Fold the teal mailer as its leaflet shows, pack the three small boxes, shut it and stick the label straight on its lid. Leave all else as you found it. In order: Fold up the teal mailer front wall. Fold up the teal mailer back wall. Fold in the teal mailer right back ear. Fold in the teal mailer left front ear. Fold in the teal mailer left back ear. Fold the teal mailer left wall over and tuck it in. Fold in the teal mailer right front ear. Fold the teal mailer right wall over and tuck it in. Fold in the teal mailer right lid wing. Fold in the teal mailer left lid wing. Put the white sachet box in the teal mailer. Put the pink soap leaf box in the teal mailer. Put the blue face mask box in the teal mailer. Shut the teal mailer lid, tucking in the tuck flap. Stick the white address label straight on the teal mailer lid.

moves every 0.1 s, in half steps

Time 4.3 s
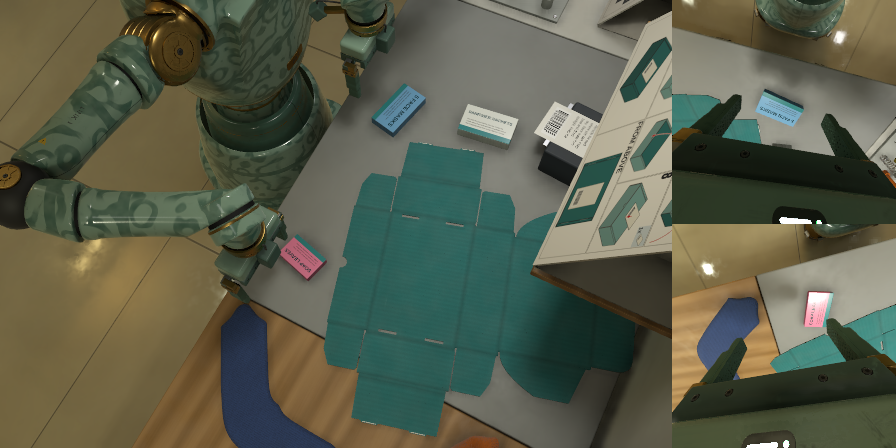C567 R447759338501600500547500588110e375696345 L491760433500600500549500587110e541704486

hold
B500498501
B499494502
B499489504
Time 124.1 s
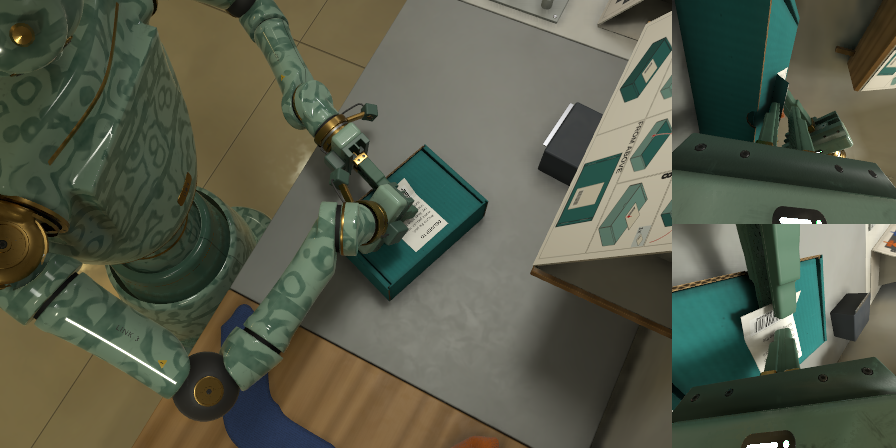C567 R508769366551574544556433549000e434729286 L499763371564518425511402486014e432755477

L497496506
L489500513
L480500522
L468494538
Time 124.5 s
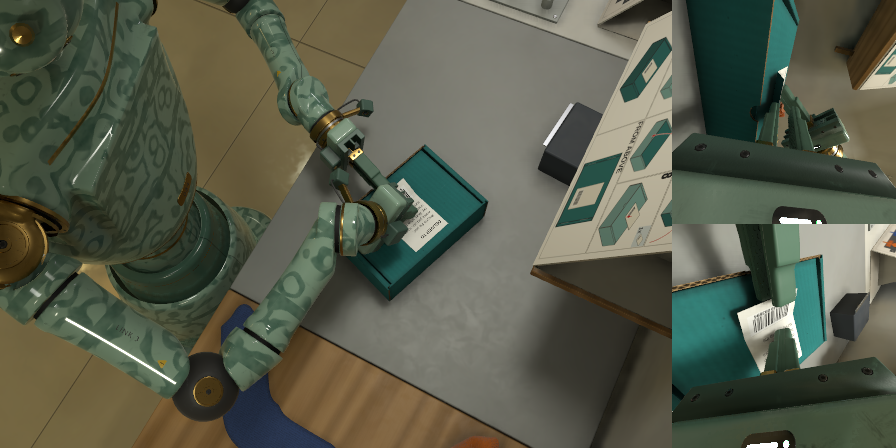C567 R508769366551574544556432548000e434729286 L497763374564518425511402486014e430754480

R498508500 L457488549500498502540
R498498500 L448478560502498504540
R495486507 L443470567502500502538
R472486533 L448466560502500502500
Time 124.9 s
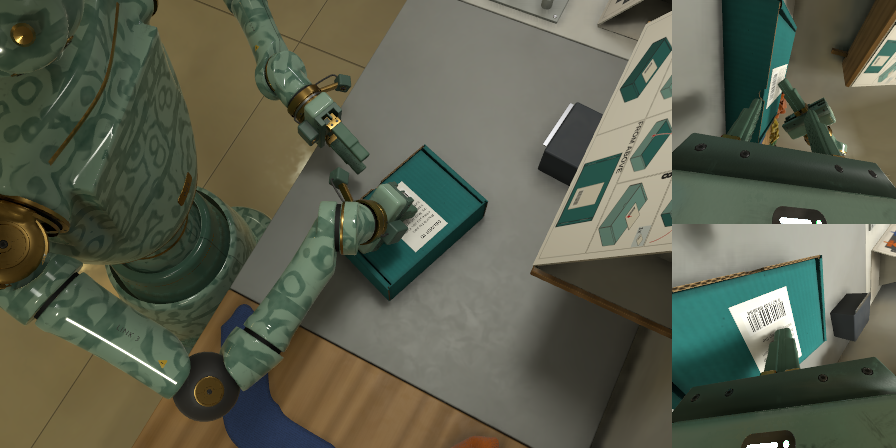C567 R508768367551574544556433549000e435728286 L486759386564520426513402485060e421748492

R450494556 L461468545
R461512543 L479480525
R484524516 L493492507
R498518502500498500500
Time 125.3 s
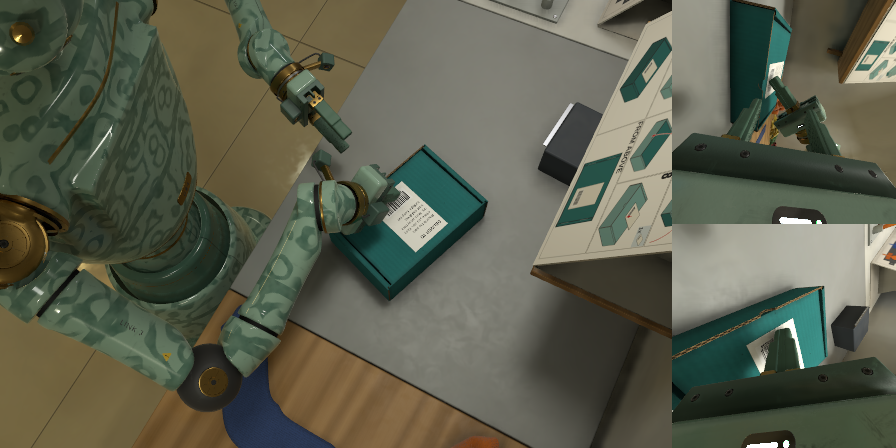C567 R501769375551574544556433549000e434731289 L481755392564521426514402484060e417742499

hold
R500510498
hold
hold
R500510500498500502500
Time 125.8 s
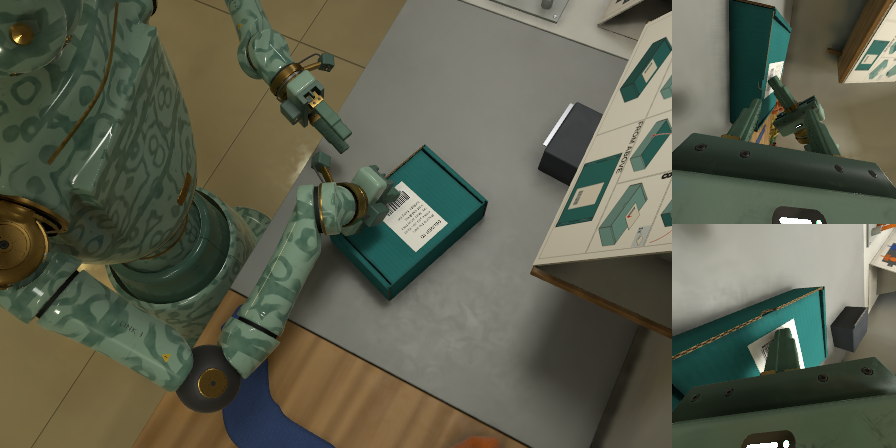C567 R501769375551574544555432549000e434732289 L481754392564521426513402484060e417742499

hold
L500500502
L502500502
L502500502
hold
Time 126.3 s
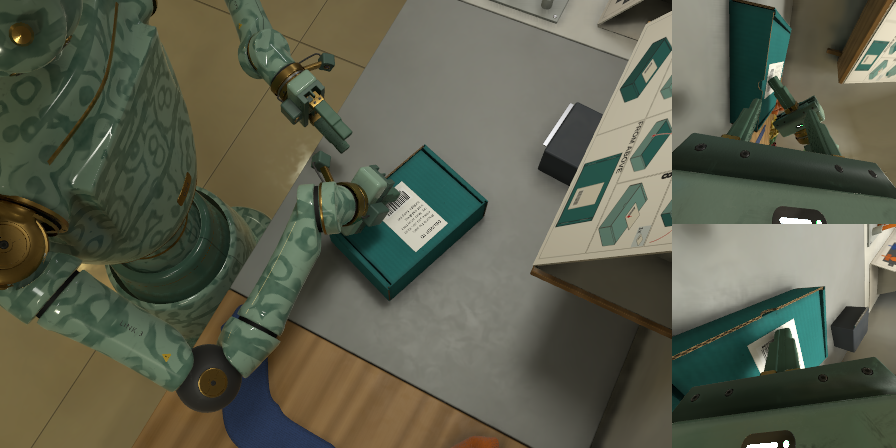C567 R501769375551574544555433549000e434732289 L481755392564521426513402484060e417742499

hold
R500494500 L500500500
R496474496e509480491
R481446476e502466468
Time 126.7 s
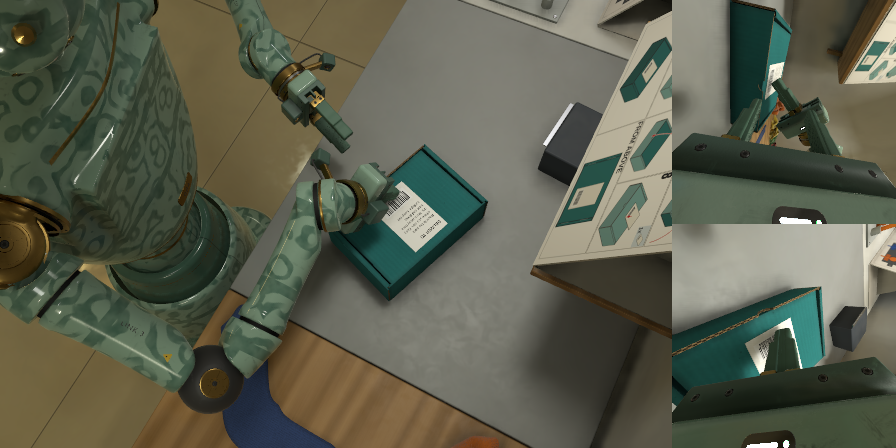C567 R501767375550574544556433549000e435730288 L481755392564521426514402484060e417742499

R462428452500500500540
R448432435502500500540
R443446426504500500540
R441460420504500498520
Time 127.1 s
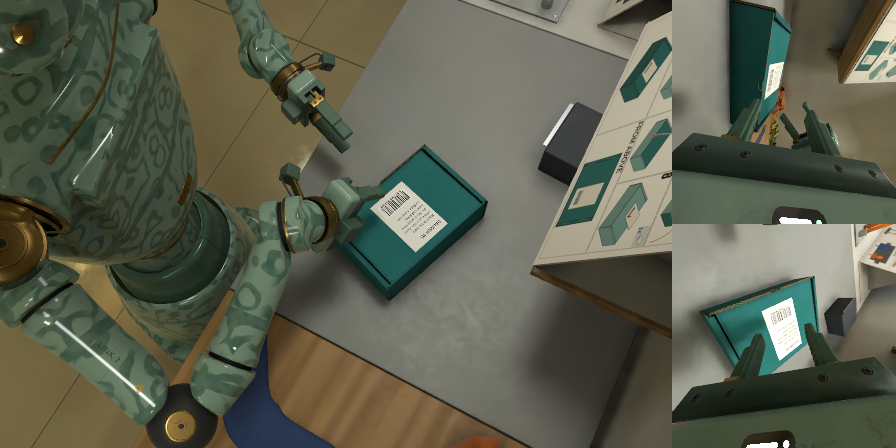C567 R490753360551573545555432548060e429723274 L481755392564521426513402484060e417742499

R438468418504500498500
R446476430504500498500
R458482446502500498500
R477490470
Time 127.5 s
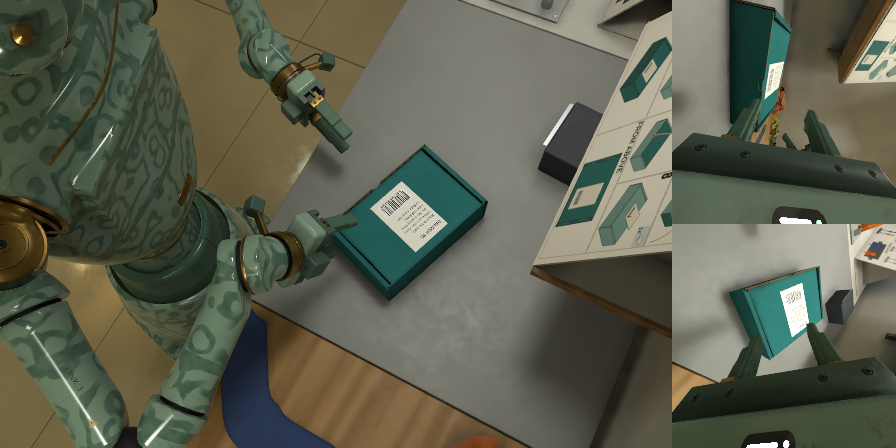C567 R480748347553571546554430547060e415719260 L481755392564521426513402484060e417742499

hold
hold
R500500500
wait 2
R500500498
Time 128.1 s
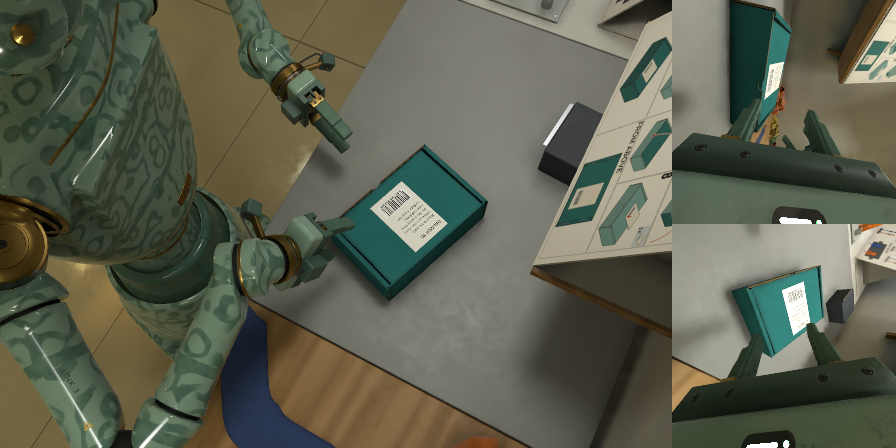C567 R479748346553571546554430547060e413718259 L481755392564521426513402484060e417742499

hold
hold
hold
hold
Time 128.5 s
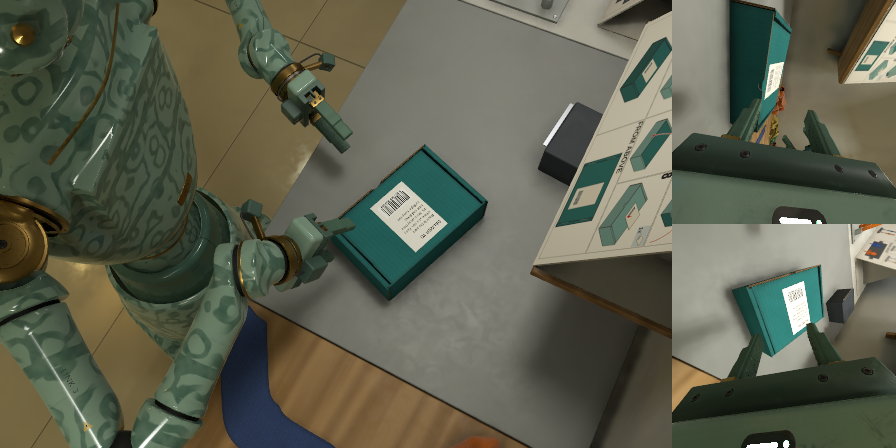C567 R479748346553571546554430547060e413718259 L481755392564521426513402484060e417742499

hold
hold
hold
hold
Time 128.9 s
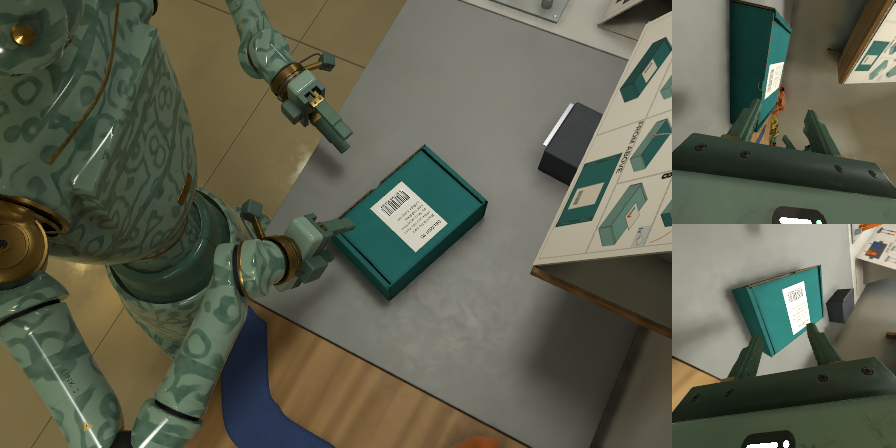C567 R479748346553571546554430547060e413718259 L481755392564521426513402484060e417742499

done
